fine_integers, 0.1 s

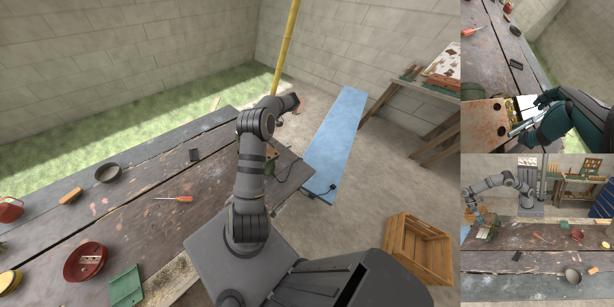R 375 -375 1006, 0 -1 -100, 90 44 0, 53, tips 13 7 105, 20 72 106, 6 73 106. Base. Head -38 52. Camera -1 111 1559, 49 -39 -78, -62 -78 0
37500,-37550,100583,16680,26598,-79,5286,1308,689,10454,1996,7215,10563,554,7256,10560,0,0,0,-6689,8994

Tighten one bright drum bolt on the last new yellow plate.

37524,-37490,100552,22628,21781,-79,5254,1240,635,10459,1997,7231,10563,554,7250,10565,25,0,0,-6675,8993
